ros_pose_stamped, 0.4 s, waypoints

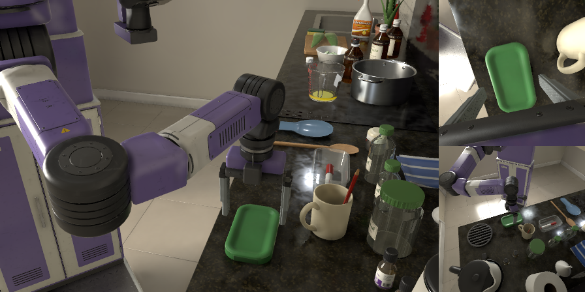R 593 353 970, 0 0 -100, 71 71 0, 110. Camera 1145 -46 1507, -76 43 -49, 50 87 -1
pose: {position: {x: 0.5930, y: 0.3531, z: 0.9698}, orientation: {x: -0.382, y: -0.924, z: -0.002, w: 0.000}}
gripper: {position: 0.1100}

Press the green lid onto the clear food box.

pose: {position: {x: 0.5937, y: 0.3531, z: 0.9633}, orientation: {x: -0.382, y: -0.924, z: -0.001, w: -0.001}}
